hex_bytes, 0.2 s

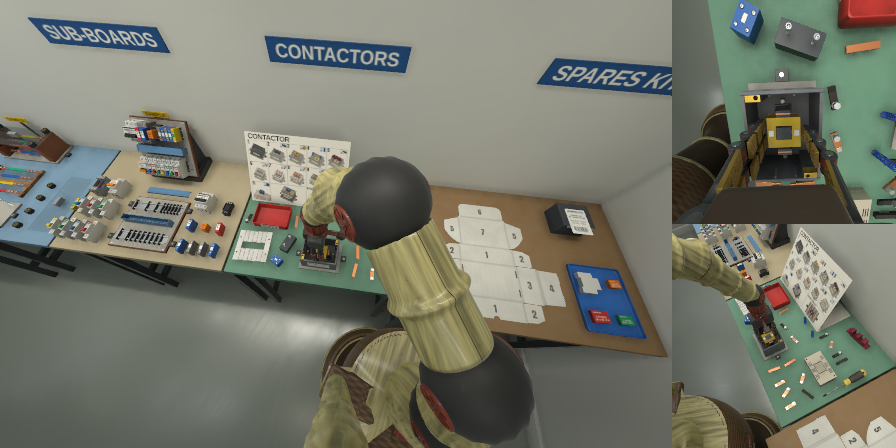R -58 865 350, 0 100 0, 14 0 99, 56. Camera 929, 0 88 47, 100 0 0

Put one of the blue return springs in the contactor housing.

8088017A7800800800941
